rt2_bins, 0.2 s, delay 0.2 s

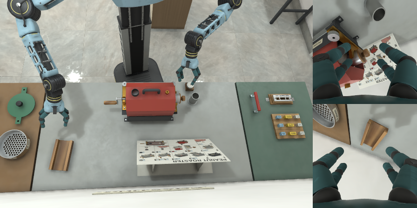R 501 -563 1022, 48 -36 -80, 10 93 -36, 79, tips 18 -48 131, 19 47 131, -19 47 131, -19 -47 131. L 467 137 1039, 52 -15 -84, 64 72 27, 53, tips 19 35 131, 19 -34 131, -19 -35 131, -19 35 131. Base. Camera 881 -247 2026, -31 17 -93, 30 95 8

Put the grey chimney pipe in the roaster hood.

0 128 128 128 128 128 128 76 128 128 128 128 128 128 128 128 128 128 128 128 137 141 105 109 131 152 134 128 128 128 128 128 128 128 128 128 128 128 128 128 128 128
